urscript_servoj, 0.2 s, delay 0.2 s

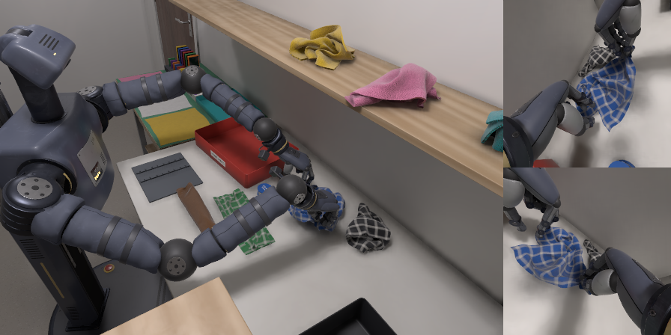R joints 63 14 -34 61 41 -69 -3, 748 -120 882, 11 6 -99, 89 43 13, 0, tips 13 42 124, 21 49 125, 3 50 125, -12 47 122, -27 49 110. L joints 100 16 -114 67 78 -38 44, 720 38 873, 10 -4 -99, -93 34 -10, 18, tips 12 -30 123, 27 -60 128, 3 -65 128, -10 -41 62, -22 -39 57. Torso joints 586. Base. Camera 488 -759 1588, 7 78 -62, 100 -8 1
servoj([1.1012, 0.2365, -0.5854, 1.0728, 0.7205, -1.1991, -0.0455]) # right
rq_move(255) # right
set_thumb([0.013, 0.042, 0.124]) # right
set_index([0.021, 0.049, 0.125]) # right
set_middle([0.003, 0.050, 0.125]) # right
set_ring([-0.012, 0.047, 0.122]) # right
set_little([-0.027, 0.049, 0.110]) # right
servoj([1.7408, 0.2857, -1.9887, 1.1754, 1.3670, -0.6695, 0.7623]) # left
rq_move(207) # left
set_thumb([0.012, -0.030, 0.123]) # left
set_index([0.027, -0.060, 0.128]) # left
set_middle([0.003, -0.065, 0.128]) # left
set_ring([-0.010, -0.041, 0.062]) # left
set_little([-0.022, -0.039, 0.057]) # left
set_torso([0.586])
set_base([0.000, 0.000, 0.0000])

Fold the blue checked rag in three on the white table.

set_thumb([0.019, 0.076, 0.105]) # right
set_index([0.019, 0.029, 0.115]) # right
set_middle([0.005, 0.040, 0.120]) # right
servoj([1.7243, 0.2201, -2.0168, 1.1169, 1.4027, -0.7092, 0.8035]) # left
rq_move(176) # left
set_thumb([0.013, -0.024, 0.123]) # left
set_index([0.026, -0.068, 0.126]) # left
set_middle([0.005, -0.070, 0.126]) # left
set_ring([-0.010, -0.041, 0.065]) # left
set_little([-0.021, -0.039, 0.059]) # left
set_base([0.000, 0.000, -0.0002])
